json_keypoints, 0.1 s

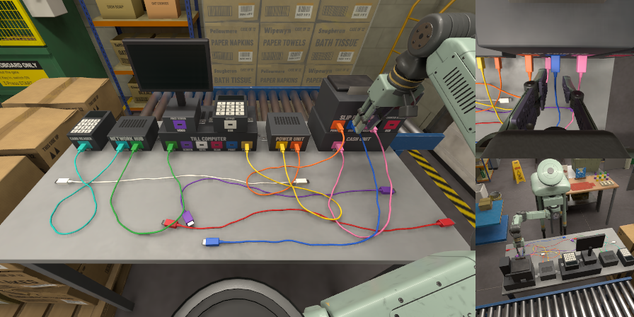R 717 -365 156, 26 0 -96, 0 -100 0, 26. Base. Head 0 45. Camera 238 0 495, 71 0 -71, 0 -100 0
{"arm": {"points": [685.0, -364.8, 271.3, 716.6, -341.8, 155.6, 716.6, -388.0, 155.6]}, "base": [0.0, 0.0, 0.000], "head": [0.000, 0.785]}

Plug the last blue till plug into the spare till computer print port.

{"arm": {"points": [654.5, -350.5, 285.3, 684.1, -317.6, 169.5, 688.1, -379.7, 169.6]}}
